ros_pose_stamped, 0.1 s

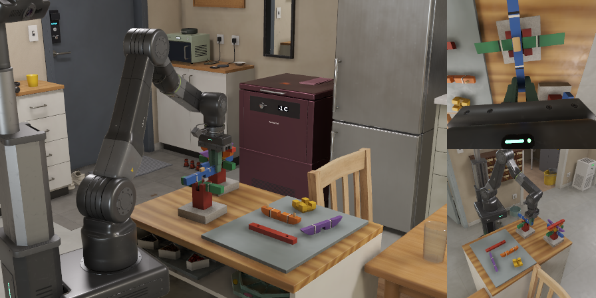R 553 181 149, 0 0 -100, -24 97 0, 13. Base. Camera -535 -1278 770, 58 76 -29, 79 -61 -1
pose: {position: {x: 0.5526, y: 0.1807, z: 0.1490}, orientation: {x: 0.123, y: -0.992, z: 0.002, w: 0.000}}
gripper: {position: 0.0129}
base: {forward: 0.0000, left: 0.0000, turn_left: 0.000}

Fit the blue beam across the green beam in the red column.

pose: {position: {x: 0.5536, y: 0.1853, z: 0.1418}, orientation: {x: 0.135, y: -0.991, z: 0.000, w: 0.000}}
gripper: {position: 0.0000}
base: {forward: 0.0000, left: 0.0001, turn_left: 0.000}
